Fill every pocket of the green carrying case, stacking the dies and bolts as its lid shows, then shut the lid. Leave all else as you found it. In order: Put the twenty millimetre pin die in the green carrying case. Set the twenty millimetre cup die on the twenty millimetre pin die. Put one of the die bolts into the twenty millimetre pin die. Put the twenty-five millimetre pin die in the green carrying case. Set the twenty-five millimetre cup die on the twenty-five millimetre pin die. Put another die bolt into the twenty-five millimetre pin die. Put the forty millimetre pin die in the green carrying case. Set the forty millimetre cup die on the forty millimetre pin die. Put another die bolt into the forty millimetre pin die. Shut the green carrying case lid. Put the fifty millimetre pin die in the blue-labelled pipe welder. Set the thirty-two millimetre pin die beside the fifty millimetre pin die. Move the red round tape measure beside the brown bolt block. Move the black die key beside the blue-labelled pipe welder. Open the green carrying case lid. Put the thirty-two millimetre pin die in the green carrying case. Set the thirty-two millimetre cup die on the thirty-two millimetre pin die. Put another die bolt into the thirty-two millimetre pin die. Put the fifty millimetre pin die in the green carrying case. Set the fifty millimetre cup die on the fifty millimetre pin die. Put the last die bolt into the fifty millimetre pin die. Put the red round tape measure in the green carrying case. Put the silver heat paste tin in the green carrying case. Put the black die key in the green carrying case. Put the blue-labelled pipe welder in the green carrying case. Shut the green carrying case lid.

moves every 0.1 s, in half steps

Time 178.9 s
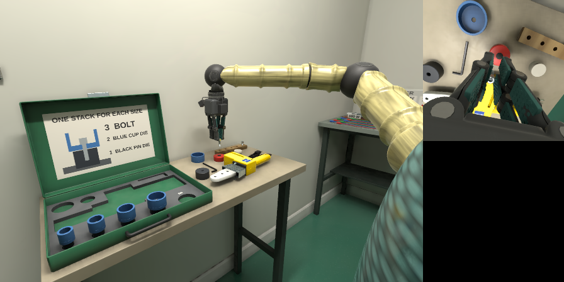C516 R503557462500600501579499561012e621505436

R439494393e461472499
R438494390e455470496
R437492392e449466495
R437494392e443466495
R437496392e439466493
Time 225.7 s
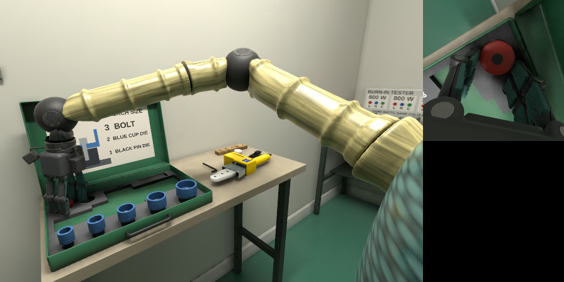C516 R405577377491600501513500599057e522495411

hold
hold
hold
hold
R498484499e500500500
R503470499e506492501
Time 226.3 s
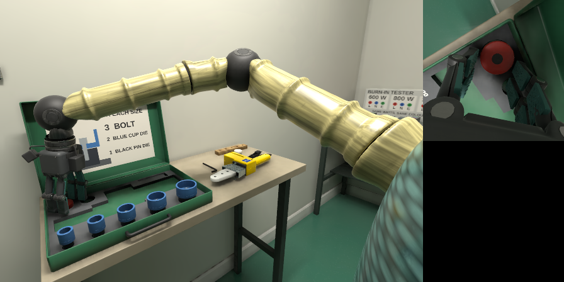C516 R405575377491600501513500599055e523495412

R527464504e527480509
R553466510501500498500e548476521
R579470529501502498500e572478535
R594478545499504497500e590482543
R600484555499504497500e600490546
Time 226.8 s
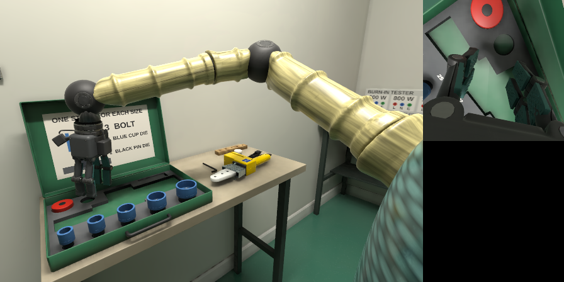C516 R424568385492600501515500599055e538490419

R599488561e601496544
R597492567499502497500e600502542
R594494572500504496500e595506537
R591494573500504496500e597510534
R590496575499504497500e599512530
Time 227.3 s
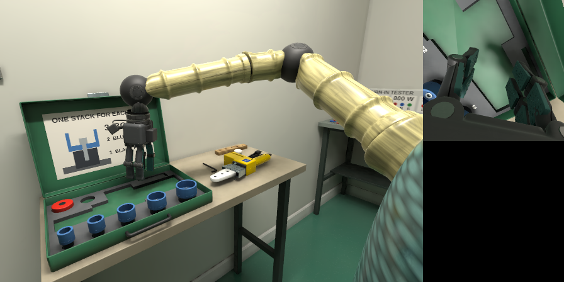C516 R449566403493600501517500598055e566490430

R590496577499504497500e599516526
R590496577500504496500e596520522
R587498578e593522518
R587498578500502496500e592524516
R587498578500504496500e590528512
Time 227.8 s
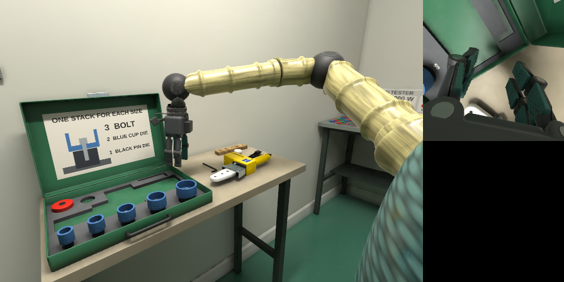C516 R473565424495600501520500598055e593496436

R586498579500504496497e587528509
R585498581e586530506
R585498581501504498500e583532502
R585500581501504498500e578534500
R585500581500504496500e572532497
